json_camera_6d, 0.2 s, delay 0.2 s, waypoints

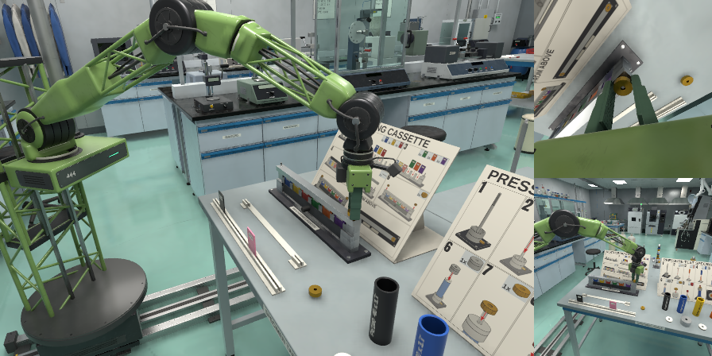R 207 90 809, 4 92 40, -12 40 -91, 27. Base. Camera 519, -4 -92 -40
{"arm": {"position": [0.207, 0.090, 0.809], "rotation": [0.992, 0.012, -0.123, -0.117, 0.401, -0.909], "gripper": 0.027}, "base": [0.000, 0.000, 0.000]}

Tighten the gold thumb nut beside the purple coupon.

{"arm": {"position": [0.207, 0.089, 0.808], "rotation": [0.891, -0.213, 0.401, 0.452, 0.340, -0.824], "gripper": 0.036}, "base": [0.000, 0.000, 0.000]}
